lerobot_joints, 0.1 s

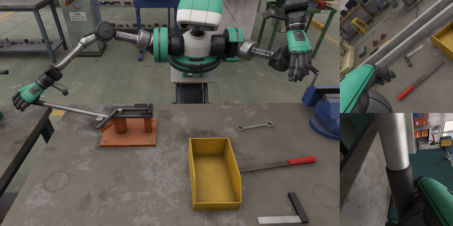R joints -9 117 -34 61 -112 4 -150, 420 -870 54, -6 -70 -71, 97 -22 14, 24, tips 15 26 124, 21 65 125, 4 64 125, -12 65 122, -28 67 109. L joints 104 39 -34 86 57 -115 26, 564 267 327, 1 0 -100, -100 -1 -1, 96, tips 15 12 123, 21 -106 124, 4 -106 125, -13 -107 122, -28 -104 102. Torso joints 162. Camera 1270 -164 707, -77 1 -64, 1 100 0
{"right_j1.pos": -8.7, "right_j2.pos": 116.8, "right_j3.pos": -34.0, "right_j4.pos": 61.2, "right_j5.pos": -112.5, "right_j6.pos": 4.0, "right_j7.pos": -150.4, "right_grip.pos": 25, "right_thumb_x.pos": 14.6, "right_thumb_y.pos": 25.6, "right_thumb_z.pos": 124.4, "right_index_x.pos": 21.2, "right_index_y.pos": 64.6, "right_index_z.pos": 125.4, "right_middle_x.pos": 4.2, "right_middle_y.pos": 64.4, "right_middle_z.pos": 125.4, "right_ring_x.pos": -12.4, "right_ring_y.pos": 65.0, "right_ring_z.pos": 121.7, "right_little_x.pos": -28.0, "right_little_y.pos": 67.2, "right_little_z.pos": 109.2, "left_j1.pos": 104.3, "left_j2.pos": 38.6, "left_j3.pos": -34.3, "left_j4.pos": 85.8, "left_j5.pos": 56.8, "left_j6.pos": -115.2, "left_j7.pos": 26.1, "left_grip.pos": 100, "left_thumb_x.pos": 15.1, "left_thumb_y.pos": 12.0, "left_thumb_z.pos": 123.1, "left_index_x.pos": 21.1, "left_index_y.pos": -105.7, "left_index_z.pos": 124.2, "left_middle_x.pos": 4.0, "left_middle_y.pos": -106.2, "left_middle_z.pos": 125.3, "left_ring_x.pos": -12.5, "left_ring_y.pos": -106.9, "left_ring_z.pos": 121.5, "left_little_x.pos": -28.1, "left_little_y.pos": -104.4, "left_little_z.pos": 102.2, "t1.pos": 161.5}

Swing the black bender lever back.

{"right_j1.pos": -18.3, "right_j2.pos": 120.2, "right_j3.pos": -29.5, "right_j4.pos": 58.8, "right_j5.pos": -106.4, "right_j6.pos": 5.4, "right_j7.pos": -150.1, "right_grip.pos": 10, "right_thumb_x.pos": 18.3, "right_thumb_y.pos": 53.6, "right_thumb_z.pos": 117.4, "right_index_x.pos": 21.2, "right_index_y.pos": 64.8, "right_index_z.pos": 125.4, "right_middle_x.pos": 4.2, "right_middle_y.pos": 64.5, "right_middle_z.pos": 125.3, "right_ring_x.pos": -12.4, "right_ring_y.pos": 65.0, "right_ring_z.pos": 121.7, "right_little_x.pos": -27.9, "right_little_y.pos": 67.3, "right_little_z.pos": 109.2, "left_j1.pos": 104.3, "left_j2.pos": 38.6, "left_j3.pos": -34.3, "left_j4.pos": 85.8, "left_j5.pos": 56.8, "left_j6.pos": -115.2, "left_j7.pos": 26.1, "left_grip.pos": 100, "left_thumb_x.pos": 15.1, "left_thumb_y.pos": 12.0, "left_thumb_z.pos": 123.1, "left_index_x.pos": 21.1, "left_index_y.pos": -105.7, "left_index_z.pos": 124.2, "left_middle_x.pos": 4.0, "left_middle_y.pos": -106.2, "left_middle_z.pos": 125.3, "left_ring_x.pos": -12.5, "left_ring_y.pos": -106.9, "left_ring_z.pos": 121.5, "left_little_x.pos": -28.1, "left_little_y.pos": -104.4, "left_little_z.pos": 102.2, "t1.pos": 161.2}
